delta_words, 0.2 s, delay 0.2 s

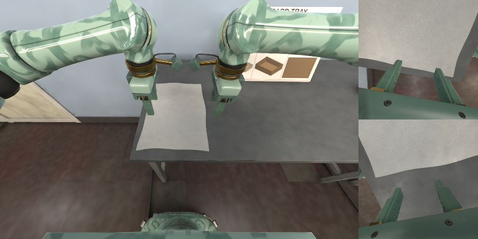R 119 297 270, -1 100 0, 3 0 100, 58. L -90 295 275, 0 100 0, -5 0 -100, 58. Base. Head 0 54. Camera 399, 0 81 58, 100 0 0

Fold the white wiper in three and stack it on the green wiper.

R left 12 down 26 near 3 L left 11 down 25 near 4 tipaway 0
